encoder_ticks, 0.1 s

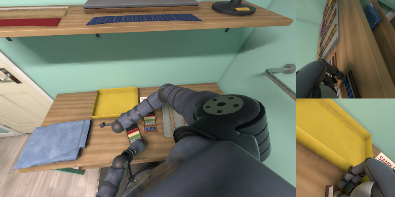R joints 50 26 -100 85 17 -85 123, 486 -175 46, 0 -7 -100, 74 -67 5, 8, tips 23 37 123, 24 59 125, 6 61 125, -10 43 56, -22 41 51. L joints 3 6 -59 84 27 -34 -71, 309 -142 18, 47 -18 -86, 28 96 -5, 43, tips 9 -8 126, 14 -87 128, 7 -45 63, -10 -43 56, -22 -42 51. Torso joints 871. Base. Head -42 52. Camera 106 -49 796, 46 -41 -79, -67 -74 0
2612,2347,908,3016,2244,1086,3452,8,23,37,123,24,59,125,6,61,125,-10,43,56,-22,41,51,2078,2119,1380,3001,2361,1660,1237,43,9,-8,126,14,-87,128,7,-45,63,-10,-43,56,-22,-42,51,871,0,0,2048,1569,2639

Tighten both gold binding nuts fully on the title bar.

2612,2350,907,3019,2243,1089,3451,11,24,34,123,24,61,125,6,63,125,-10,43,56,-21,41,51,2076,2115,1383,2991,2349,1658,1241,28,15,-24,126,16,-70,128,6,-45,63,-11,-43,56,-22,-42,51,871,0,0,2048,1569,2638
